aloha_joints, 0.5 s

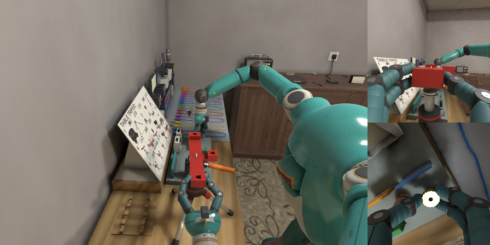R joints 80 98 -79 98 -82 66 -42, 445 -484 59, 0 -1 -100, -50 -87 1, 15, tips 0 -16 144, 12 17 146, -12 16 146. L joints 97 83 -109 112 51 66 114, 446 126 279, 13 -94 33, -99 -15 -2, 35, tips 0 26 144, 12 -27 146, -12 -26 146. Torso joints 418. Base. Camera 453 655 747, 6 -88 -47, -100 -8 1
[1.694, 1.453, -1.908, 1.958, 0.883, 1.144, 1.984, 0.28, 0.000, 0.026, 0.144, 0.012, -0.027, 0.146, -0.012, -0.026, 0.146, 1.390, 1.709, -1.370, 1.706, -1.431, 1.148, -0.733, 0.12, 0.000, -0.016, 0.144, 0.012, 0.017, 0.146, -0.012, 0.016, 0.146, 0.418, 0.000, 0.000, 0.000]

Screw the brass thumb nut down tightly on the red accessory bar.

[1.701, 1.460, -1.907, 1.964, 0.882, 1.140, 1.986, 0.16, 0.000, -0.009, 0.127, 0.012, 0.001, 0.135, -0.012, 0.002, 0.135, 1.646, 1.741, -1.337, 1.876, -1.387, 1.388, -0.537, 0.00, 0.000, 0.016, 0.125, 0.012, -0.010, 0.133, -0.012, -0.012, 0.132, 0.416, 0.000, 0.000, 0.000]
